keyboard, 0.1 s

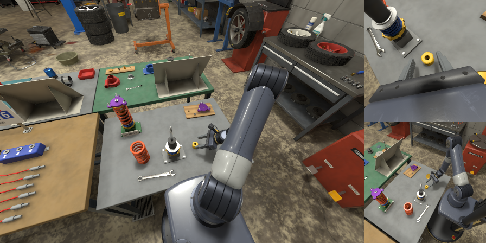R 102 731 414, -72 67 19, 26 0 97, 58. Base. Head -16 52. Camera 802, 0 79 62, 100 0 0

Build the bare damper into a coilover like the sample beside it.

> a4 f9 w2
